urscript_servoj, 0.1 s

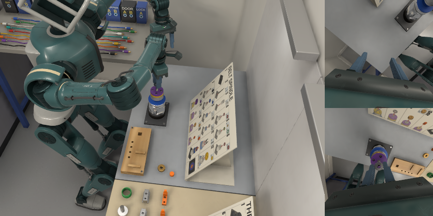R joints 112 16 -99 102 -70 84 52, 387 -4 201, 0 -1 -100, 51 -86 0, 24. L joints 107 74 -98 124 -79 80 -10, 386 258 181, 13 -22 -97, -87 -50 0, 66. Torso joints 371. Base. Camera 517 -911 1103, -8 65 -76, 99 13 1
servoj([1.9525, 0.2861, -1.7278, 1.7821, -1.2188, 1.4605, 0.9131]) # right
rq_move(198) # right
servoj([1.8664, 1.2844, -1.7043, 2.1575, -1.3727, 1.3965, -0.1756]) # left
rq_move(103) # left
set_torso([0.371])
set_base([0.000, 0.000, 0.0000])

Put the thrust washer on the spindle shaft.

servoj([1.9417, 0.2868, -1.7366, 1.7878, -1.2323, 1.4489, 0.9162]) # right
rq_move(222) # right
set_base([0.000, 0.000, -0.0001])
